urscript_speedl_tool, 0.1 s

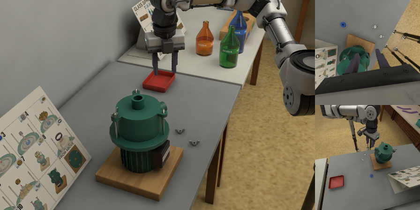R 17 538 966, 0 100 1, 98 -1 20, 46. Base. Camera 845, -1 57 82, 100 1 0

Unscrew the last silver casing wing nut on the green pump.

speedl(in_tool([-0.159, -0.177, -0.006, -0.02, 0.01, 0.58]), a=5)
rq_move(147)
set_base([0.000, 0.000, 0.00])
